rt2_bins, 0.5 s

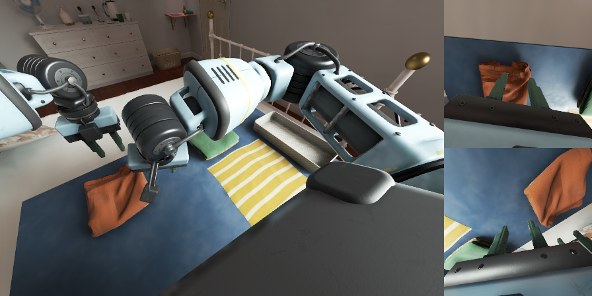R 475 -18 894, 36 13 -92, 23 95 22, 42. L 618 89 900, 0 4 -100, -5 -100 -4, 42. Base. Head -31 49. Camera 205 -41 1231, 56 -34 -75, -52 -85 0

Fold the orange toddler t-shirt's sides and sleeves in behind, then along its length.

0 125 153 120 117 113 159 158 116 118 119 138 123 144 157 128 128 128 128 128
